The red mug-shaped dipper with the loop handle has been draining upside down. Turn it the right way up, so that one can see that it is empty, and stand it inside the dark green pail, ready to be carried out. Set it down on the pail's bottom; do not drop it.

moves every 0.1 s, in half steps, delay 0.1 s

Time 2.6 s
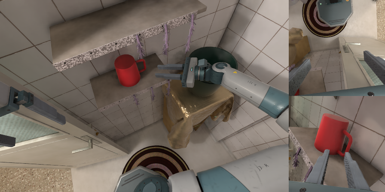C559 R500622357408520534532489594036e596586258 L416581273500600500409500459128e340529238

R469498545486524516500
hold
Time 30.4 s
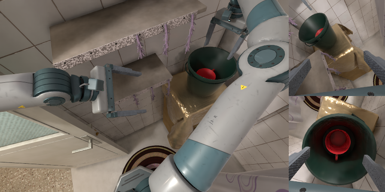C559 R579622380498600496442503582128e563563299 L486600312567567531509534407128e366532255

done
